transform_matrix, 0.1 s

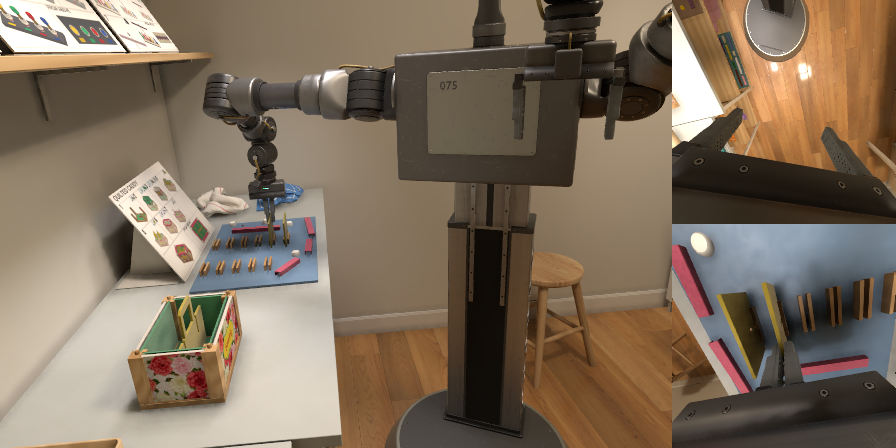R -91 -681 81, 0 0 -100, 46 -89 0, 4. L 356 150 439, 0 0 -100, 0 100 0, 110. Base. Camera 1134 149 576, -84 -41 -34, -41 91 -8
right matrix: 0.887 0.461 0.002 -0.091 0.461 -0.887 -0.002 -0.681 0.001 0.003 -1.000 0.081; gripper: 0.004
left matrix: -1.000 -0.001 0.000 0.356 -0.001 1.000 0.000 0.150 0.000 0.000 -1.000 0.439; gripper: 0.110
base: 0.000 0.000 0.000

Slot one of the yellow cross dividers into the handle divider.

right matrix: 0.887 0.461 0.002 -0.087 0.461 -0.887 -0.002 -0.679 0.000 0.003 -1.000 0.107; gripper: 0.000
left matrix: -1.000 -0.001 0.000 0.356 -0.001 1.000 -0.001 0.150 0.000 -0.001 -1.000 0.439
